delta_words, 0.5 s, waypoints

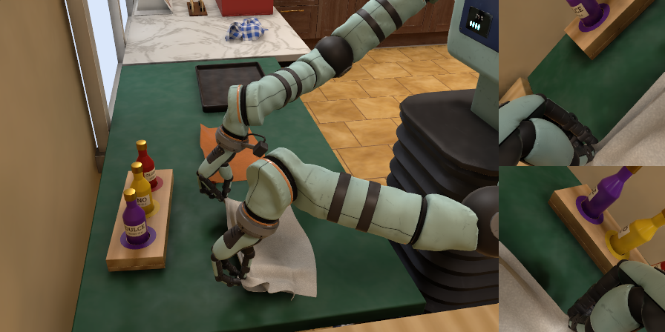R -56 558 734, 22 97 4, -96 23 -18, 0, tips 9 35 103, 14 42 105, 3 47 104. L -14 560 521, 23 97 4, 95 -24 19, 0, tips 11 -38 102, 19 -45 106, 3 -47 104. Base. Camera 604, 0 55 83, 100 0 0

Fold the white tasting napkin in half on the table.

R left 20 down 27 near 4 tipnear 1 tipleft 3t505512496i502488495m500497499 L left 20 down 27 near 4 tipnear 1 tipleft 3t503493497i499511495m500503498 B500500500
